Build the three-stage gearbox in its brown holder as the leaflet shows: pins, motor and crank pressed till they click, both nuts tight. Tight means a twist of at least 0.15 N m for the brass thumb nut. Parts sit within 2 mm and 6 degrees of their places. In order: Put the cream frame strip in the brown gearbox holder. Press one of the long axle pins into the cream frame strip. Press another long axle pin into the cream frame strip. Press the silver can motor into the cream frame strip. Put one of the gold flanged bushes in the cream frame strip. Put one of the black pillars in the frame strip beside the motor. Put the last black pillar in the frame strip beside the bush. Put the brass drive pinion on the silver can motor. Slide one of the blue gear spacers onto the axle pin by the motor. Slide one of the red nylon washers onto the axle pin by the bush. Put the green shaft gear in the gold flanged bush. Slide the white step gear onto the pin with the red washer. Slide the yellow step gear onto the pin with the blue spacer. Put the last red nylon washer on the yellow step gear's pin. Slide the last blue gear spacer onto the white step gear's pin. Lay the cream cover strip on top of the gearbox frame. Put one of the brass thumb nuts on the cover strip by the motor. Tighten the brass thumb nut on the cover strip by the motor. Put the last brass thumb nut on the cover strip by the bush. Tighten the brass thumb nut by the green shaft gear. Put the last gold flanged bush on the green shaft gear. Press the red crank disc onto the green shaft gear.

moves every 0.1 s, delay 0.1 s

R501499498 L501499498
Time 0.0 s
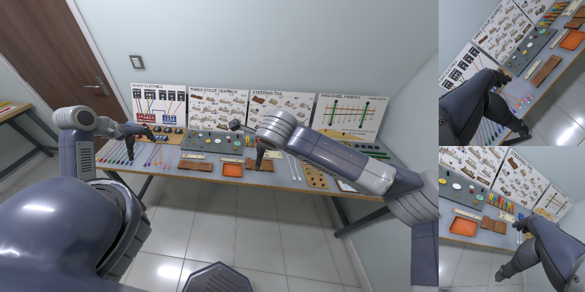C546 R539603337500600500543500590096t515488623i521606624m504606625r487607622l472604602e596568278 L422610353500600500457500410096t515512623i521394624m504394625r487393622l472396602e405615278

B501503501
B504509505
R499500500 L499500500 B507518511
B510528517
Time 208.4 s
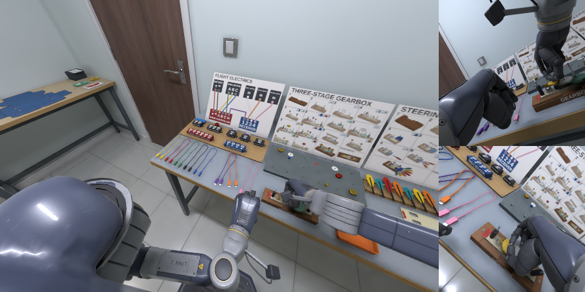C546 R563635312489599508520495598000t518536607i520552609m507545563r490543556l478542551e625561239 L533629307539565566481575437000t521456580i518452625m506457574r490460566l478462560e431634266

Rt500498500i500502500
Rt500497500i500503500
Rt500495500i499504500
Rt499490500i498513499m500499505r500498503l500499501
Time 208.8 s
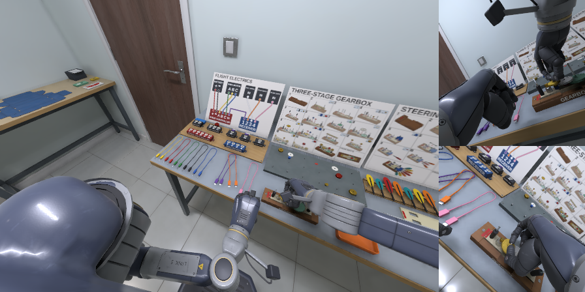C546 R563635312489599508520495598000t518534606i520554609m507545563r490543556l478542551e625561239 L533629307539565566481575437000t521456580i518452625m506457574r490460566l478462560e431634266

Rt499493500m500499506r500498506l501498505
Rt499497500m500500506r500499504l501498504
Ri499502500m499500506r500501505l501499506
Rm499500505r500500505
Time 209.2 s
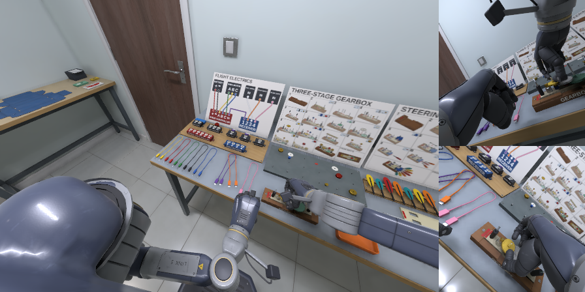C546 R563635312489599508520495598013t517527606i518566608m507544569r490541560l478540555e625561239 L533629307539565566481575437000t521456580i518452625m506457574r490460566l478462560e431634266

Rl501500504
Rm500500502r500499503l500500502
hold
Rl500500501
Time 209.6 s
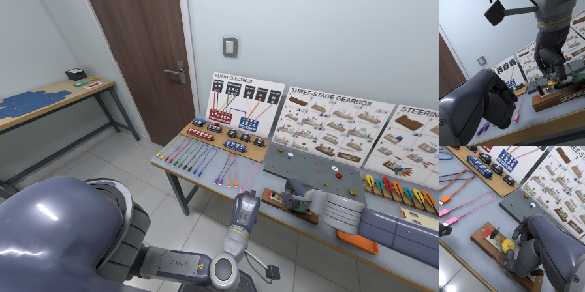C546 R563635312489599508520495598012t517528606i517566608m506543573r490540565l479539559e625561239 L533629307539565566481575437000t521456580i518452625m506457574r490460566l478462560e431634266

R500494499
R500486499e499486499
R500480500e498480499
R500476501e498478497
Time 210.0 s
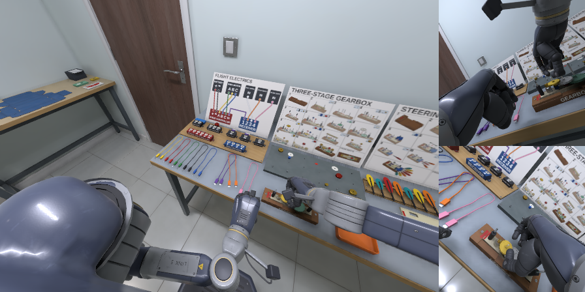C546 R563630313489599508520495598012t517528606i517566608m506543574r490540566l478539560e624556238 L533629307539565566481575437000t521456580i518452625m506457574r490460566l478462560e431634266

R506480505499501499500
R513489511
R521497519499502499500
R528501525499503498500e499494503
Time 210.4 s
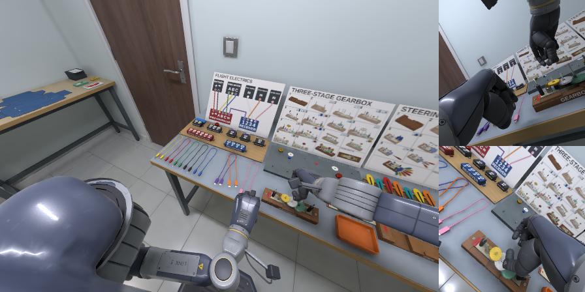C546 R569624318490599506522496598012t517528606i517566608m506543574r490540566l478539560e624550237 L533629307539565566481575437000t521456580i518452625m506457574r490460566l478462560e431634266

R534502529500503498500e497495506
R538503533500503498500e497499508
R539503534499504497500e497502511
R539502534499504497500e496504514
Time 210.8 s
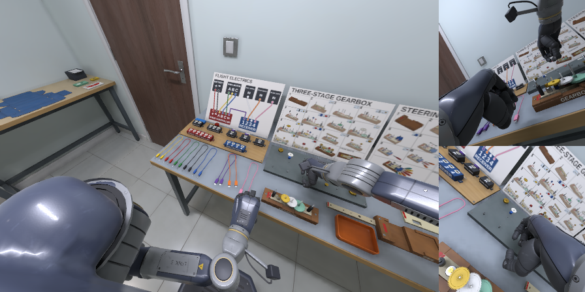C546 R585626332494600505526497596012t517528606i517566608m506543574r490540566l478539560e622549241 L533629307539565566481575437000t521456580i518452625m506457574r490460566l478462560e431634266

R539502534500504497500e495505516
R539502534500504497500e495509517
R538502533500503498500e494511519
R537503532499503498500
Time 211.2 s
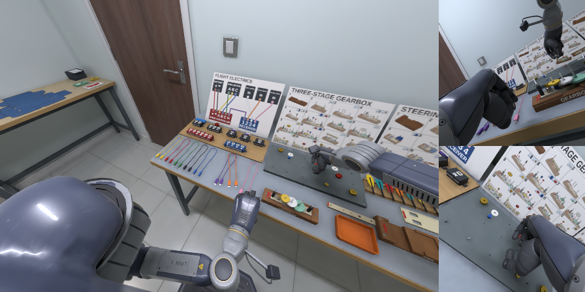C546 R603628347497600504531497595012t517528606i517566608m506543574r490540566l478539560e620553248 L533629307539565566481575437000t521456580i518452625m506457574r490460566l478462560e431634266

R532503528500503497500
R525503522500503498500
R519506516500503498500
R513511511
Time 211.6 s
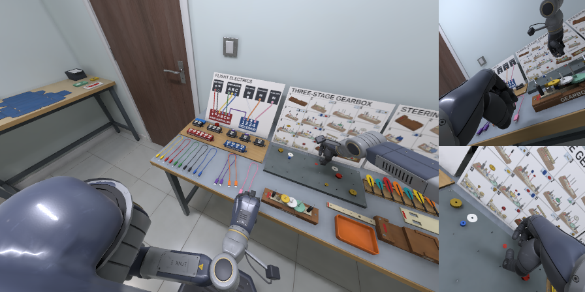C546 R615630357500600503535497593012t517528606i517566608m506543574r490540566l478539560e617559255 L533629307539565566481575437000t521456580i518452625m506457574r490460566l478462560e431634265

R507517507500501498500e494510510
R504519503e495509509
R501515501
hold
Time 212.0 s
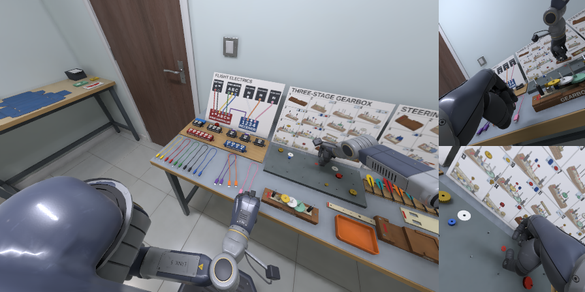C546 R617637359501600503536497593012t517528606i517566608m506543574r490540566l478539560e615563258 L533629307539565566481575437000t521456580i518452625m506457574r490460566l478462560e431634265

hold
hold
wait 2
R499498500
hold
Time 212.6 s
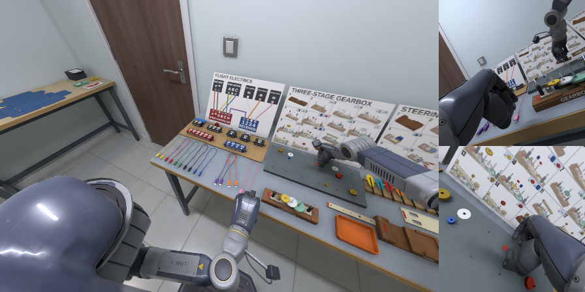C546 R617637359502600503536497593012t517528606i517566608m506543574r490540566l478539560e615563258 L533629307539565566481575437000t521456580i518452625m506457574r490460566l478462560e431634265

hold
R499500499
R499505499
R499511498
R499513499
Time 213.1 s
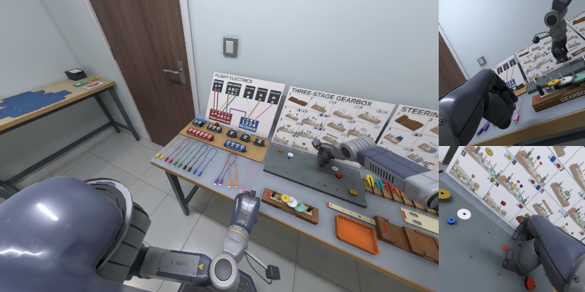C546 R617639359501600503536497593012t517528606i517566608m506543574r490540566l478539560e615564259 L533629307539565566481575437000t521456580i518452625m506457574r490460566l478462560e431634265

R499511499
R499507499
R499504499
hold
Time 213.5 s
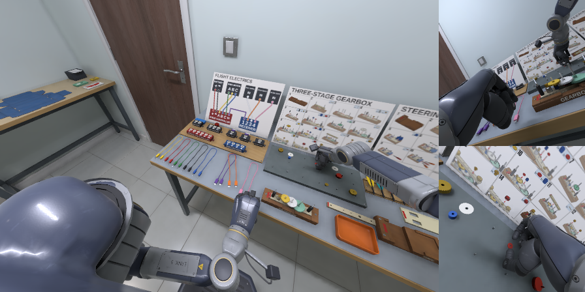C546 R617643359501600503536497593012t517528606i517566608m506543574r490540566l478539560e615567259 L533629307539565566481575437000t521456580i518452625m506457574r490460566l478462560e431634265

hold
hold
Rt500505500i500495500
hold
Ri501495500
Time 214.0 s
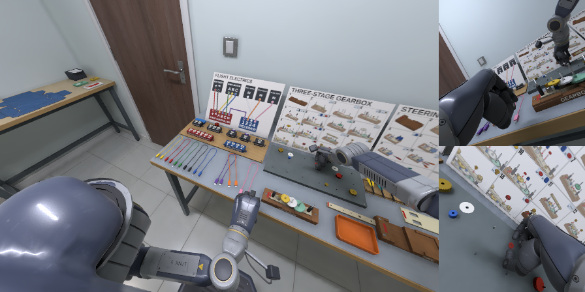C546 R617644359501600503536497593009t517530606i518564608m506543574r490540566l478539560e615567259 L533629307539565566481575437000t521456580i518452625m506457574r490460566l478462560e431634265

Ri501495500
Rt500501500i501495500
Rt500501500i500495500
Rt500503500i500495500
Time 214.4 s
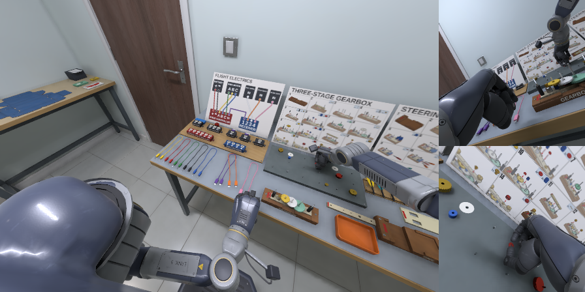C546 R617644359502600503536497593003t517533606i519558608m506543574r490540566l478539560e615567259 L533629307539565566481575437000t521456580i518452625m506457574r490460566l478462560e431634265

Rt500503500i500495500
Rt500499499i500499499
Rt501502498i501497498m500500499r500500499l501500499
Rt501503497i501496497m500500497r500500497l501500497
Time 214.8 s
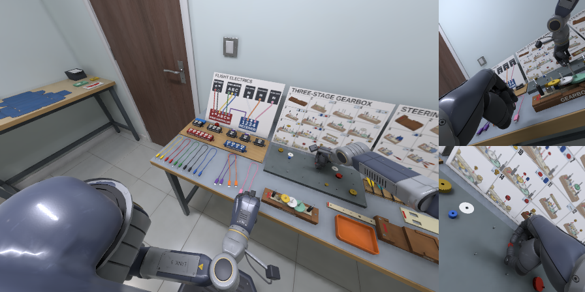C546 R617644359502600503536497593001t517533607i518556609m506543574r490540566l478539560e615567259 L533629307539565566481575437000t521456580i518452625m506457574r490460566l478462560e431634266

Rt501505498
Rm500500497r500500497
Rt500504498m500500497r500500497l500500498
Rm500500497l500500498
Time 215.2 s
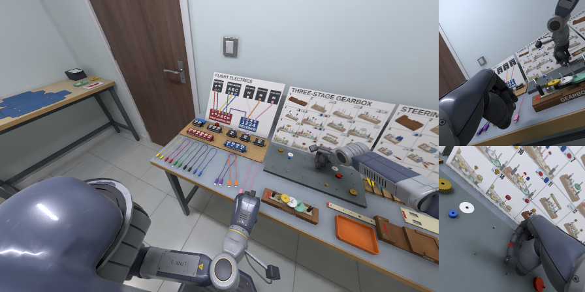C546 R617644359502600503536497593001t518534607i519556608m506544570r490540563l479540557e615567259 L533629307539565566481575437000t521456580i518452625m506457574r490460566l478462560e431634265

Rm500500497r500500497l500500498
Rm500500497r500501497l500501498
R499497499
R499493499
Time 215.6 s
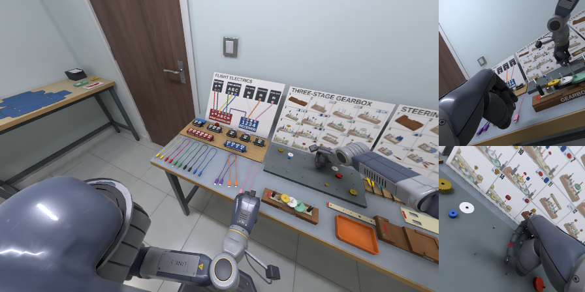C546 R617644359502600503536497593001t517534607i519556608m506544567r490540559l479540554e615567259 L533629307539565566481575437000t521456580i518452625m506457574r490460566l478462560e431634265

R500489499m500501498r500501499l500501498
R499488500
R499485500e501492500
R499481499e500488500
